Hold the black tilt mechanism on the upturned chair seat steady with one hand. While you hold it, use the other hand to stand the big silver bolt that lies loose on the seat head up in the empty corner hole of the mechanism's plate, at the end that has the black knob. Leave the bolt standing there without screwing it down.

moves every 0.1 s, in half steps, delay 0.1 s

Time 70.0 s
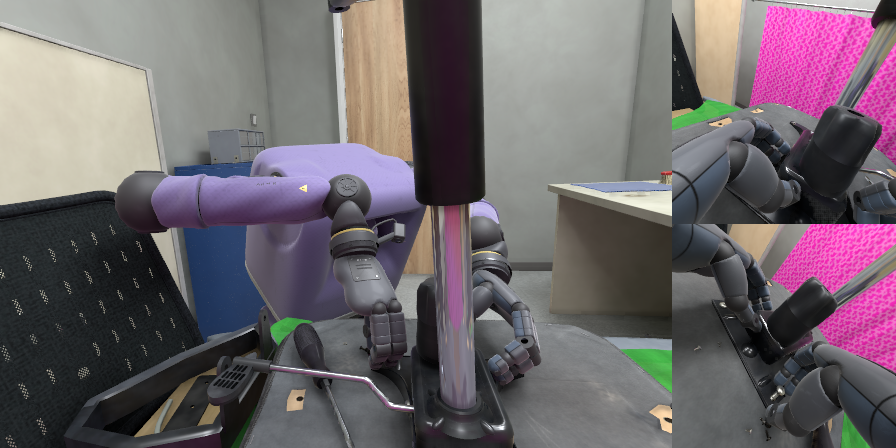C512 R510563349494600499521500402022t517521606i526559607m507559607e431516379 L538561339433557452442500581035t516478605i526427606m507427606e574538452

hold
R499496504
hold
hold
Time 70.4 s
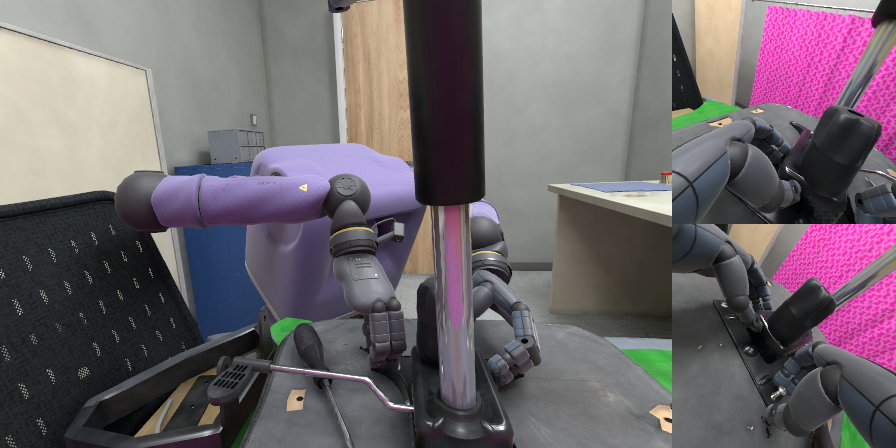C512 R510563349494600499521500402022t517521606i526559607m507559607e431516379 L538561339433557452442500581035t516478605i526427606m507427606e574538452

hold
R499498504
hold
R499496504
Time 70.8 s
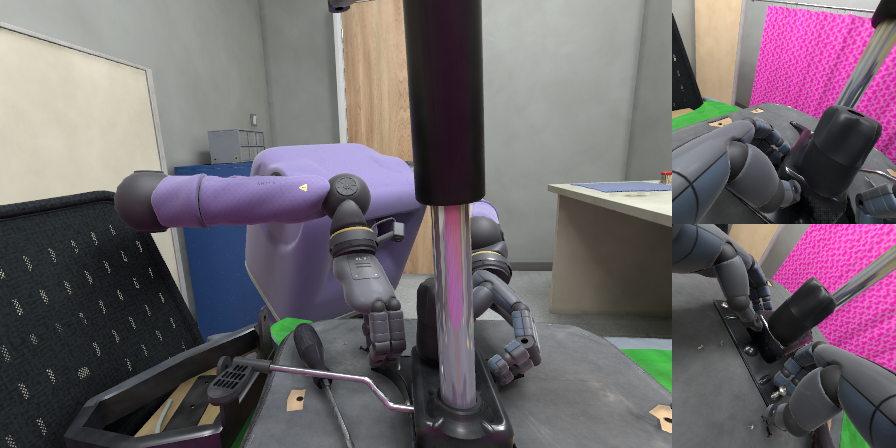C512 R510563350494600499521500402022t517521606i526559607m507559607e431516380 L538561339433557452442500581035t516478605i526427606m507427606e574538452

R499496504
R499496506
hold
hold
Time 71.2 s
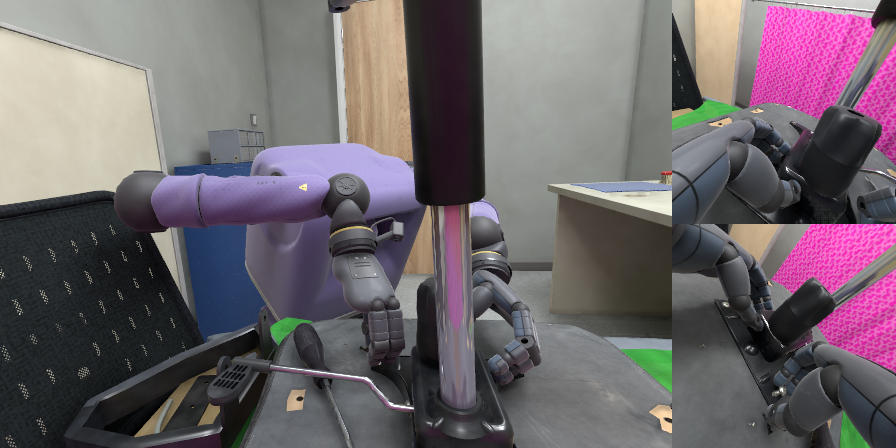C512 R510563350494600499521500402022t517521606i526559607m507559607e430516380 L538561339433557452442500581035t516478605i526427606m507427606e574538452

hold
hold
R500498500
R500498498
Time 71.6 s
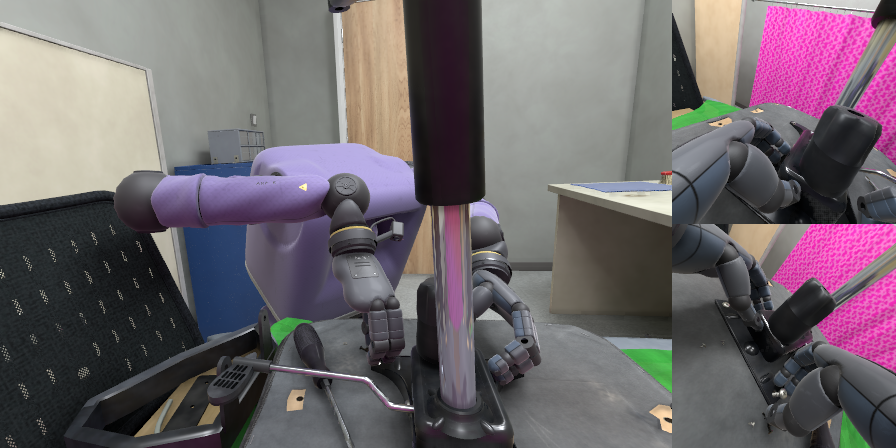C512 R510563350494600499521500402022t517521606i526559607m507559607e430516380 L538561339433557452442500581035t516478605i526427606m507427606e574538452

R500496498
R500494498
R501490496
R500486498e508492499
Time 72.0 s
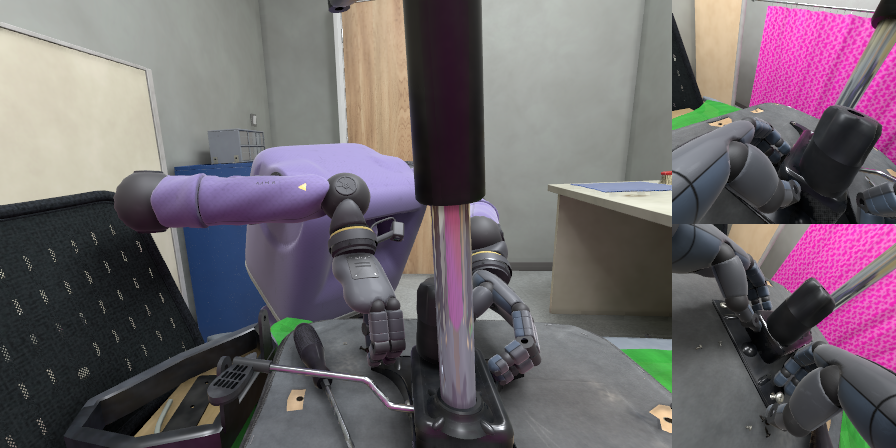C512 R510562349494600499521501402022t517521606i526559607m507559607e430515380 L538561339434557452442500581035t516478605i526427606m507427606e574538452

R500480500e504486501
R500476502
R497474506
R494472509
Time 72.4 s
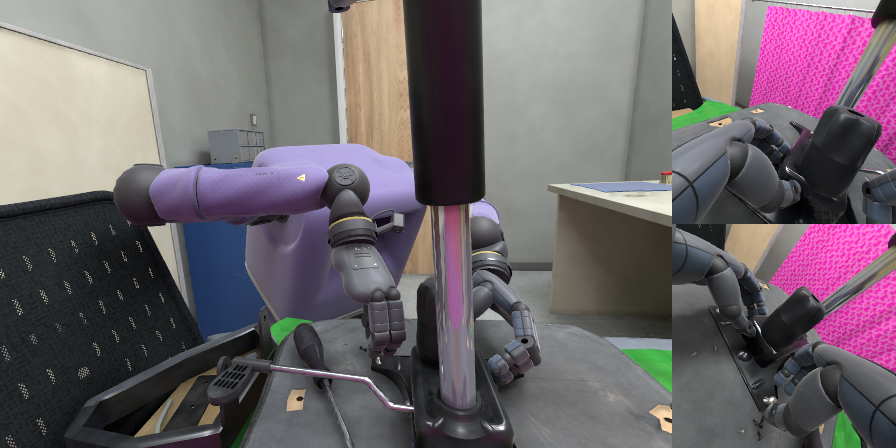C512 R510558349494600499521501402022t517521606i526559607m507559607e430513380 L538561339434557452442500581035t516478605i526427606m507427606e574539452

R494476513
R494480513
R496486510
R497492506
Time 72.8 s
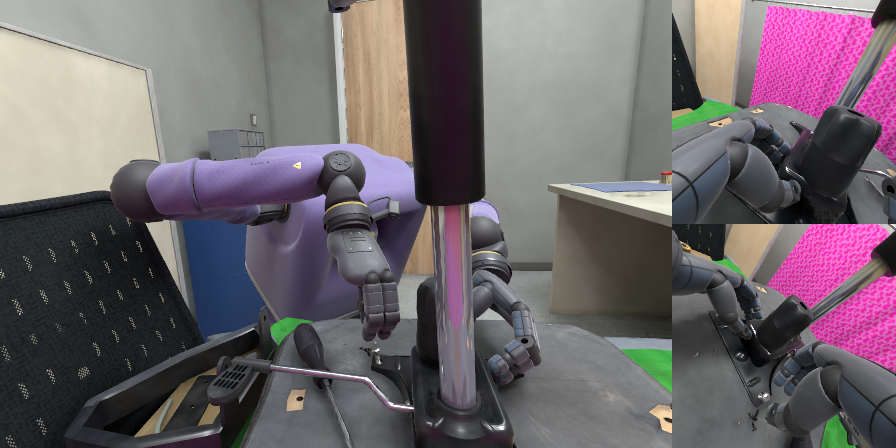C512 R508554351494600499521500402022t517521606i526559607m507559607e429512381 L538561339434557452442500581035t516478605i526427606m507427606e574539452

hold
R500496502
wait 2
R503508494501496494500
R506518489502494488500
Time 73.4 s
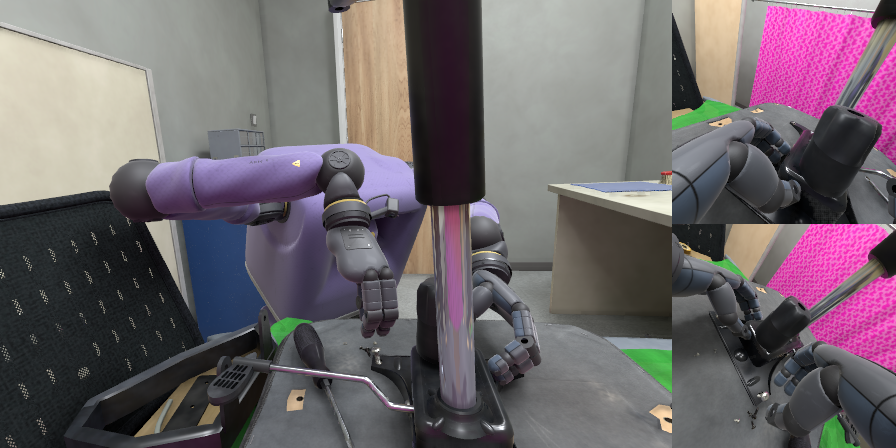C512 R508554351494600499521501402022t517521606i526559607m507559607e429512381 L538561339433557452442500581035t516478605i526427606m507427606e574539452

R505524493
R502524500501498496500
R500522502
R500516502
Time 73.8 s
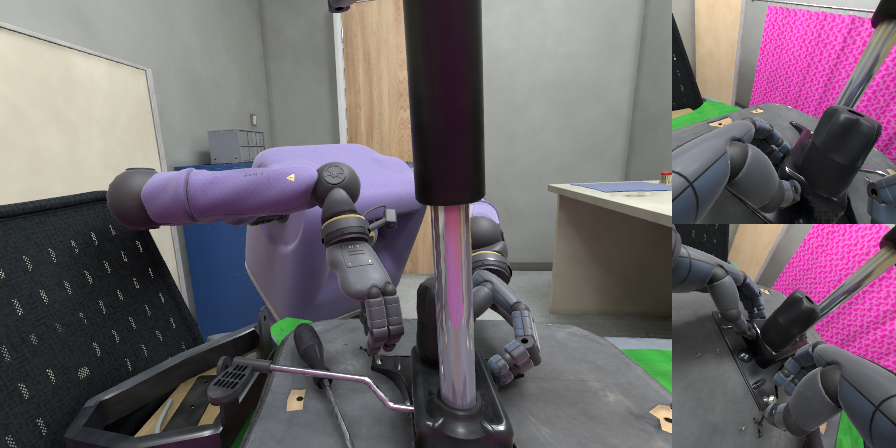C512 R509560349500600500524500403022t517521606i526559607m507559607e427516381 L538561339433557452442500581035t516478605i526427606m507427606e574539452

R502510502
R502506502
R500504500
R502500500
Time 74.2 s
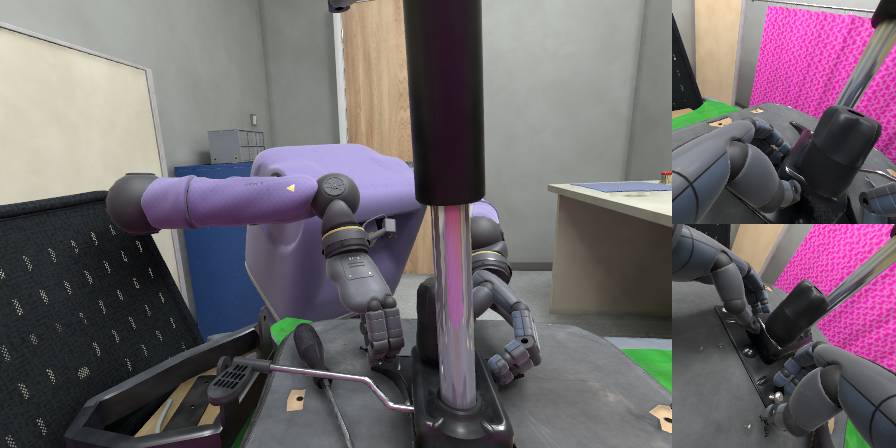C512 R509562349500600500524500403022t517521606i526559607m507559607e427516380 L538561339434557452442500581035t516478605i526427606m507427606e574539452

hold
hold
hold
Rt500506500i500495500m500495500
R500496500
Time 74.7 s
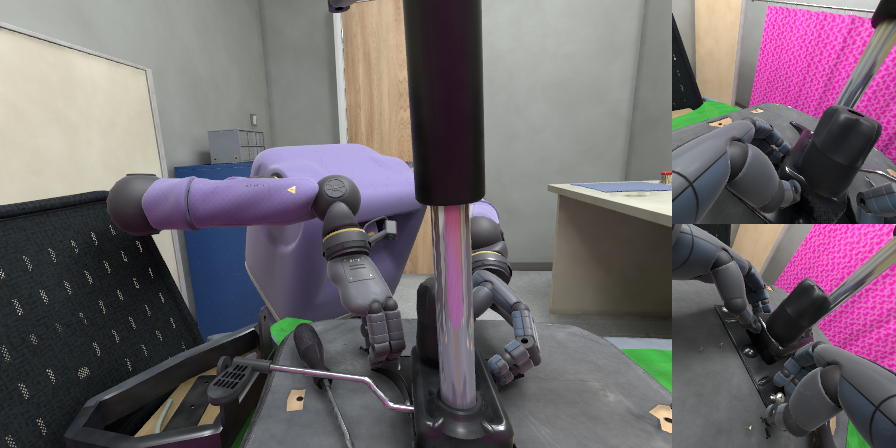C512 R510563349500600500524500403022t517522606i526559607m507559607e427517380 L538561339434557452442500581035t516478605i526427606m507427606e574539452

R500498498i500495500m500495500
Rt500505500i500495500m500495500
R502498500t500504500i500495500m500495500
Rt500504500i500495500m500495500
